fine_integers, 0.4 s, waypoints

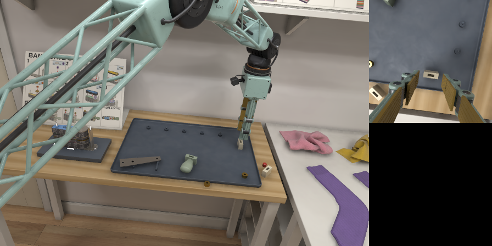R 814 -615 88, 0 1 -100, 100 0 0, 56. Base. Camera -104 -395 644, 86 1 -52, 6 -100 8
81404,-61481,8800,-22151,-22158,-81,5604,0,0,0

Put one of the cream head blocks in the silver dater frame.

81526,-61640,3747,-22246,-22237,-21,5605,1,4,0
